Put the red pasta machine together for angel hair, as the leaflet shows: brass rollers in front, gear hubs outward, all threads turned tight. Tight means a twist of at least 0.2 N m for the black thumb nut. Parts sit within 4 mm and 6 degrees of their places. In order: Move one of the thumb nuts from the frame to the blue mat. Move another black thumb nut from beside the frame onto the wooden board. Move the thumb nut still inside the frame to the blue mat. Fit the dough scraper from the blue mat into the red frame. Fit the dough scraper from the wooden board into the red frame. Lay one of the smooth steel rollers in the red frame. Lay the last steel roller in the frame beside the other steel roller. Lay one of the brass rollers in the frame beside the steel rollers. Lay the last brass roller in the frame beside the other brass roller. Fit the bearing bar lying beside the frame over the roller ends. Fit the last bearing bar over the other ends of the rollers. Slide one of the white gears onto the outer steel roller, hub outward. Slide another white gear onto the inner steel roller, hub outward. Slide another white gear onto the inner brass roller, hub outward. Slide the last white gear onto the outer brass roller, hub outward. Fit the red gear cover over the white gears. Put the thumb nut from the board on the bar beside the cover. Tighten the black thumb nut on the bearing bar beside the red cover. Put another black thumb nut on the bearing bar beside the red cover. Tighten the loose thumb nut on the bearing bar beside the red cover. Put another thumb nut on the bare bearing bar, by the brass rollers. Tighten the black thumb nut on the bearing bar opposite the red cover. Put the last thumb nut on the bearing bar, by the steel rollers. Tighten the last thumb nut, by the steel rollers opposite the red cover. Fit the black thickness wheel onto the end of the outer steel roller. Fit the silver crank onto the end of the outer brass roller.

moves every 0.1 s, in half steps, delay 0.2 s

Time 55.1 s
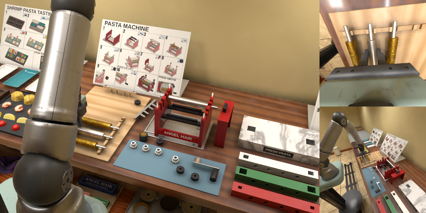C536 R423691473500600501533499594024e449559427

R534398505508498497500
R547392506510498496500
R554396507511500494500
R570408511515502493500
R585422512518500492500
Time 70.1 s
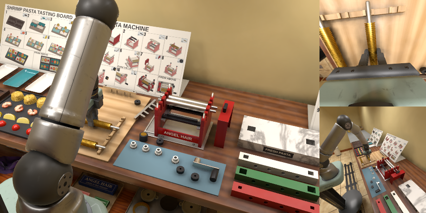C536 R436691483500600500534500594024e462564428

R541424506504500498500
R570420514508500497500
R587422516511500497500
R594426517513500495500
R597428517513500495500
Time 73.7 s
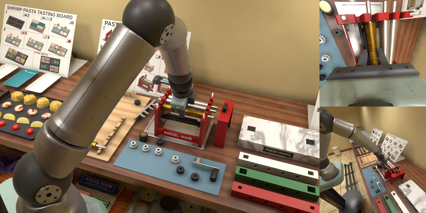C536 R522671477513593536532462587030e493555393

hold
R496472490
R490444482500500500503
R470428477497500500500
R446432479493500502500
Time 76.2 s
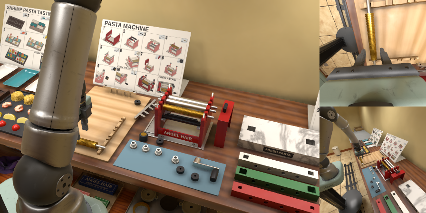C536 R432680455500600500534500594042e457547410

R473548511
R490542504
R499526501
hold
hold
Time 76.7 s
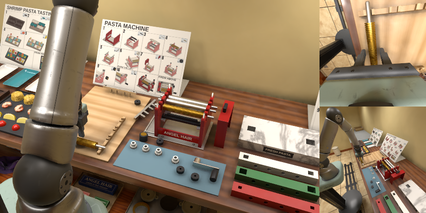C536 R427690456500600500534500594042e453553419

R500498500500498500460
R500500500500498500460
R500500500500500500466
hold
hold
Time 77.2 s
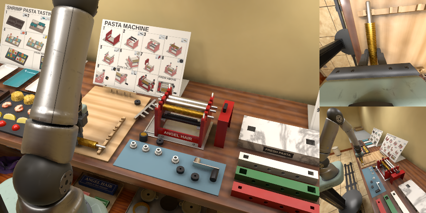C536 R427691457500600500534500594024e453554420

hold
R501470499
R506436500503500500500
R521408504507500498500
R536394506508500497500
R545388507511500497500
R555392508514500494500
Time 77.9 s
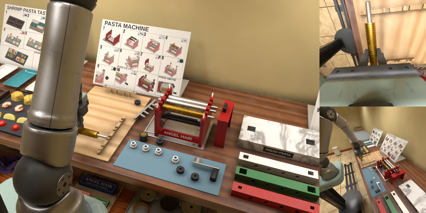C536 R430676457501600503534497594024e455547410

R574408512518500492500
R592428516522500491500
R611452517527500489500
R618474518529500489500
R622488519532502489500
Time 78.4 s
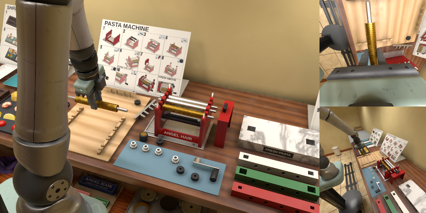C536 R450651461507598520533478592024e451534382

R624494518532502486500
R624494518532500486500
R621496518531500488500
R622504517532502489500
R619512517532500489500
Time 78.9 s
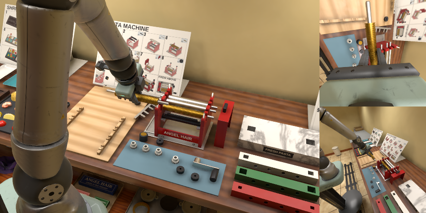C536 R484648466517586548529449581024e454534377

R614528517529500489500
R602542514527500489500
R578544511521500492500
R552536506514502494500
R527520504
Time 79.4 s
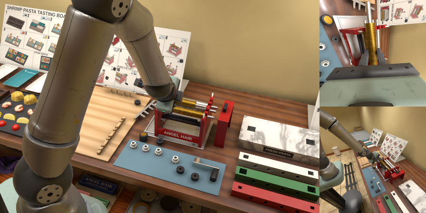C536 R515656470525568569523427564024e473540383

R504506504503500500500
hold
R497500500
hold
hold
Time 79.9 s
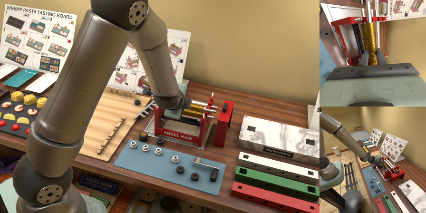C536 R520659471526564572522423560024e480545387

R499512499
R499524499
R500530500501500499500
R501530499
R499530499
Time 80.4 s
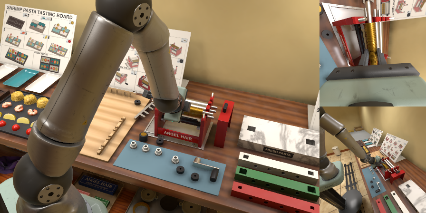C536 R520663471526564572522423560024e482546389

R501526499
R500520500
R500514500
R499508499
hold
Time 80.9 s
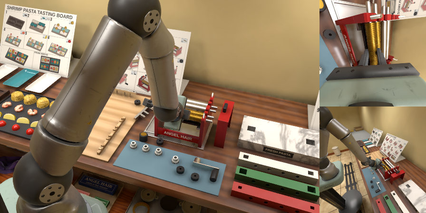C536 R520671471527564572522423560024e486551394

hold
R499502499497500500500
R500502500497500500510
R500502500497500500506
hold
hold
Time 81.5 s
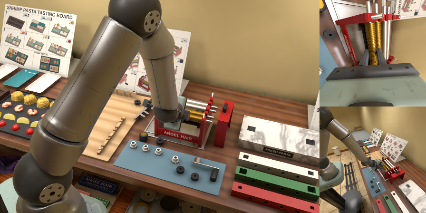C536 R520671471527564572522423560034e486551395

hold
hold
R492482482
R484460465500500500513
R464444471492502500500
R450446491483504500540
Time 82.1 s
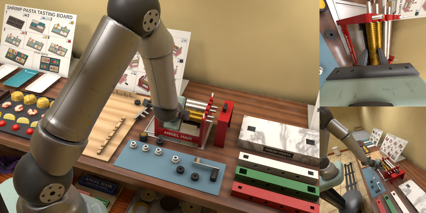C536 R519670470527565571522424561030e485550393

R448466506480506501528
R458490510482506499500e448484508
R462502514483506500500e458492518
R462502514483506500500e451494525
R459502514483506500500e443496531
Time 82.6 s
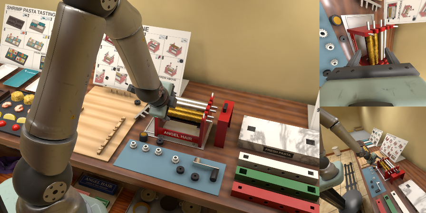C536 R508659467530573561524432569071e467540388

R462504514483506500526e437498534
R469506512483504500500
R473506513486504500500
R475506515487504499500
R474504516487504499500
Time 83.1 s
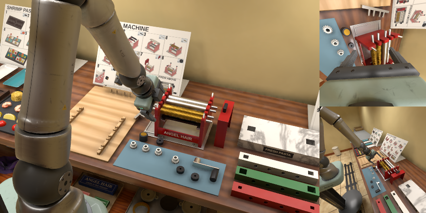C536 R498660470532582547528444578097e451539397

R475504515486506500500
R475504515486506500500
R474508516486504500512
R470524540473508499500e428554567
R466544570459514497504e415596607
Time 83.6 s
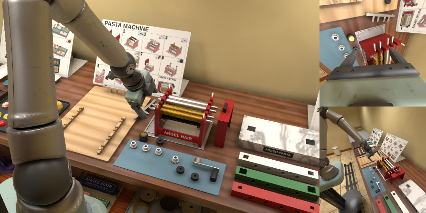C536 R490661474534588535532455583097e431543407

R478558587455516496500e437624622
R497562588459516497500e476636618
R509564586462514497500e510642609
R511564585463512498500e535642594
R507552568470510499500e544624570
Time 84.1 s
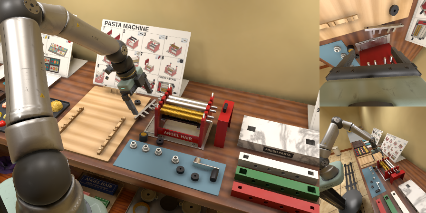C536 R485673493538593499542484589110e415570433

R506536549480506501500
R502518527490504499500
R502506510
hold
hold
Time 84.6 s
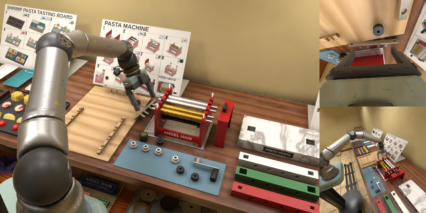C536 R486685509538588473550505587110e425599450

R507512496500498497500
R515526490498498493500
R517530488
R514526491
R508516494
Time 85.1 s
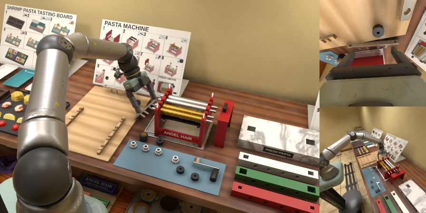C536 R488688508541587473549504587110e424601451

hold
hold
R499500501500500500460
R500500500500500500460
R500500500500500500460
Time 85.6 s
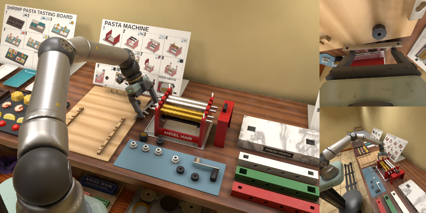C536 R490692506541587473549504587110e425602451

R500500500500500500490
R500500500500500500490
R500500500500500500490
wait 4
R496470502506506500500
R489440503517514500500
R473444505540532499500e463436473
R459464508559548498500
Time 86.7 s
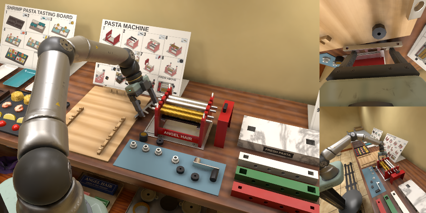C536 R489690507541587474551502586098e424601451

R452476510566556500500
R452480510568558501500
R454490511568558507500
R454500511568556512500e458460460
R455510510568556518500
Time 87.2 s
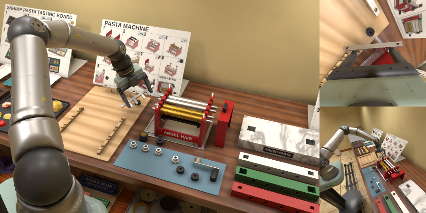C536 R479679509536593506582465546098e411583440

R455516510564552522500
R465516508550540520500
R476516505537528516500
R479516502530522515500
R482510502529522513500e623462498
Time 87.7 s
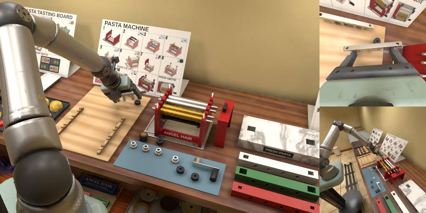C536 R467682511534584543594473480098e409571432

R480508506531522513500e602484503
R478514509533522515500
R480520506524516512500
R489522503513506507500
R496522502504502501500
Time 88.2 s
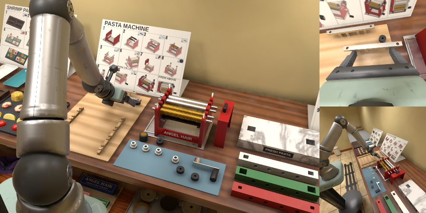C536 R462686512535573559589495454098e436565433

R500522500
R500516500
R501506499
hold
hold
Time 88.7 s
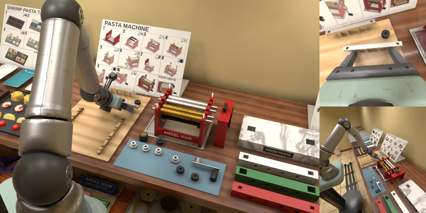C536 R460691513535571562587500451098e439569436

R500500500
R500500500500500500512
hold
hold
hold
hold
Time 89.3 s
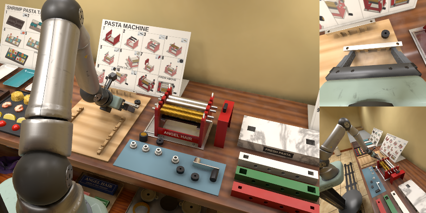C536 R460692513535571562587500451110e439569436

hold
R493490485
R485478472500502503493
R487456473497514509500
R495448482495528514478
R498464493495534520500
R503486503495536520500e469496492
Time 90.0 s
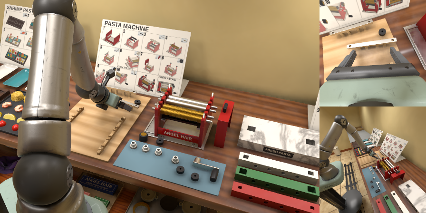C536 R458685508536573558583503444089e436564432

R506496508495538520500e509502503
R506498508495538523483e552504506
R510498507492548528500e579508509
R509500508490560534500
R506498511488570541482
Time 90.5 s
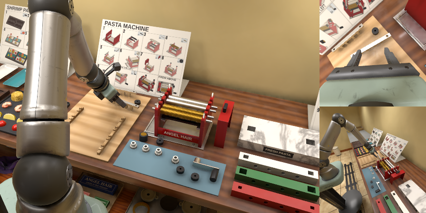C536 R459681509538583540556514418069e435561429

R505498513487578546500
R506496514488580547486
R502496516488574544500e588550515
R500496514490564537493e594554509
R506496511492550528500e578548502
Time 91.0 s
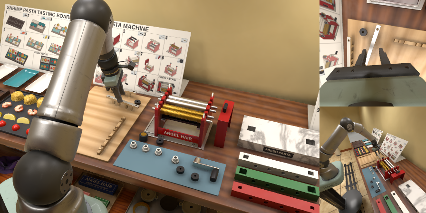C536 R461680512518598509483512402037e457569434

R502496507496532518500e551534499
R500498503497514509500
hold
hold
hold
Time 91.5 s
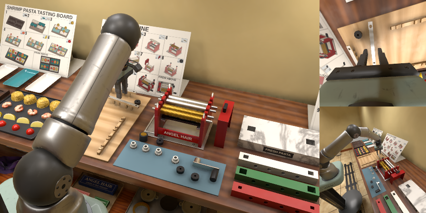C536 R461679514500600500451500413030e474579435

R500518500e511512503
R500536500e519524507
R503540500e514526508
R500532500
R499520499
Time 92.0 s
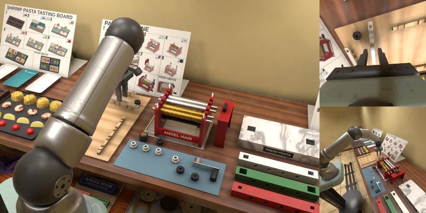C536 R461684514500600500451500413030e476582436

hold
R500500500
R500500500500500500470
R500500500
hold
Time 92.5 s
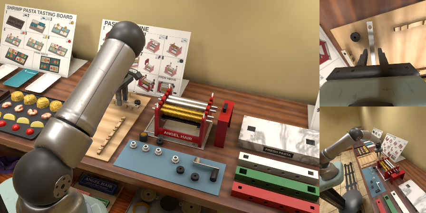C536 R461688514500600500451500413030e477585437

hold
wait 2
R503470500500498500500
R510442496500494500500
R532424484500482500500
R554420472500468500500
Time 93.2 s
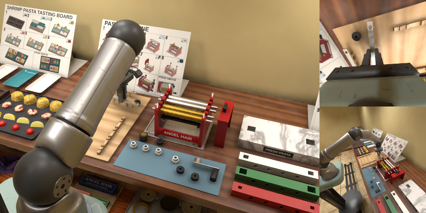C536 R462683514500600500453500412012e477583436

R570418464500458500500
R574420460500454500500
R575424461500454500500
R575424461499454501500
R578424461499454501500e528474447
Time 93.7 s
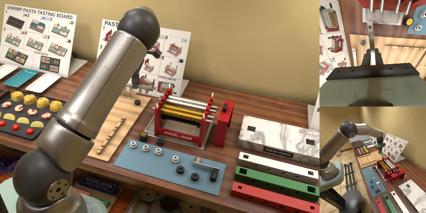C536 R478661506500600501486501401012e486572422

R581430461500452500500
R585444457499446499500
R594462451499442499500
R599488451500440500500
R601512449500440500500
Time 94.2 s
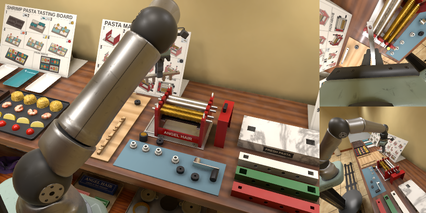C536 R501643494500600500534500406012e495566407

R598530452500440500500
R595536452500442500500
R592538452499442499500
R589538455500444497500e537532469
R573530464501456499500
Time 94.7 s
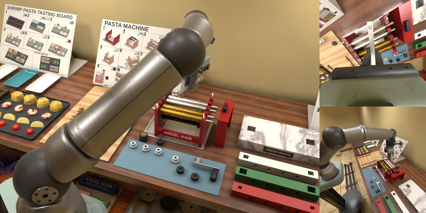C536 R529649481499600500579501439012e509572394

R550522473500470500500
R527512487500484500500
hold
hold
hold
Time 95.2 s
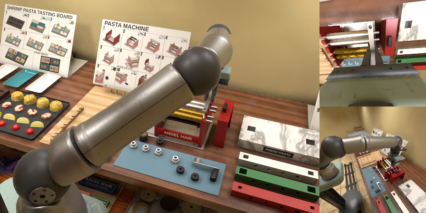C536 R543655473500600501594501466012e517579388

R500506500499500499500
R497514500
R499518501
R500518500
R500518500
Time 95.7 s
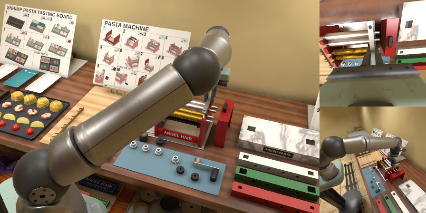C536 R543657474500600500594500466012e517579389

R500518500
R500518500
R500516500
R500510500
hold
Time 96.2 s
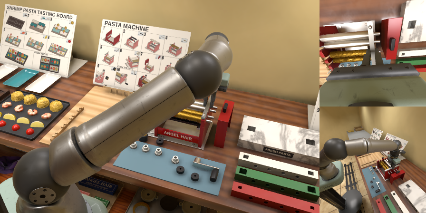C536 R543662474500600500594500466012e518582389

hold
R500502500
R500500500500500500516
hold
hold
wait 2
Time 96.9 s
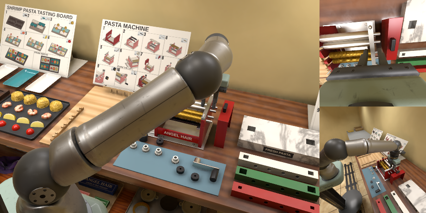C536 R543663474500600500594500466028e518582389

hold
R494470503500502500500
R483444509500508500500
R447452524500524500500
R412478543500538500500
R392494552500546500500
R390500552500550500500
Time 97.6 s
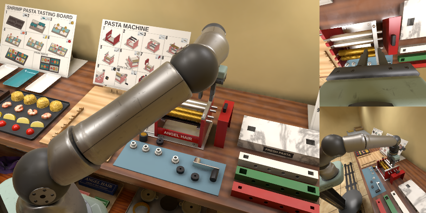C536 R537654476500600500590500457028e515577390

R391504551500550500500
R391506554500550500503
R394510557500550500500
R398518563501550501500
R406528570501548501500
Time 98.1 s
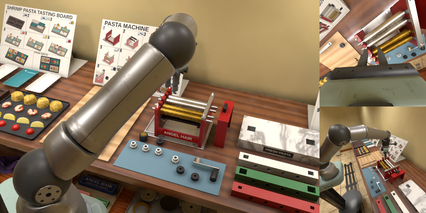C536 R507654490501600500562499421031e503571403

R413534574500548500500
R419542580500548500500
R424548583500546500500
R427550583500544500500e436554579
R427550583503544500500
